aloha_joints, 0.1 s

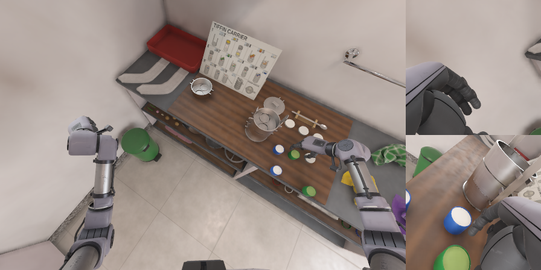R joints -2 50 82 84 -63 -65, 408 -507 81, 0 0 -100, 67 75 0, 41, tips 15 9 124, 24 85 125, 5 44 74, -11 40 66, -27 37 59. L joints 3 21 110 -16 -76 47, 499 460 235, 19 17 -97, -71 -65 -26, 32, tips 15 -23 124, 23 -71 125, 5 -71 125, -13 -71 121, -33 -71 109. Torso joints 569. Base. Camera 216 -2 856, 36 -1 -93, -3 -100 0
[0.059, 0.365, 1.915, -0.275, -1.329, 0.823, 0.34, 0.015, -0.023, 0.124, 0.023, -0.071, 0.125, 0.005, -0.071, 0.125, -0.013, -0.071, 0.121, -0.033, -0.071, 0.109, -0.040, 0.875, 1.431, 1.465, -1.107, -1.128, 0.42, 0.015, 0.009, 0.124, 0.024, 0.085, 0.125, 0.005, 0.044, 0.074, -0.011, 0.040, 0.066, -0.027, 0.037, 0.059, 0.569, 0.000, 0.000, 0.000]

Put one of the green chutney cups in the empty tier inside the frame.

[0.059, 0.365, 1.916, -0.275, -1.329, 0.823, 0.33, 0.015, -0.023, 0.124, 0.023, -0.071, 0.125, 0.005, -0.070, 0.125, -0.013, -0.071, 0.121, -0.033, -0.072, 0.109, -0.008, 0.825, 1.363, 1.434, -1.115, -1.182, 0.42, 0.015, 0.009, 0.124, 0.024, 0.084, 0.126, 0.005, 0.044, 0.074, -0.012, 0.040, 0.065, -0.027, 0.037, 0.059, 0.569, 0.000, 0.000, 0.000]
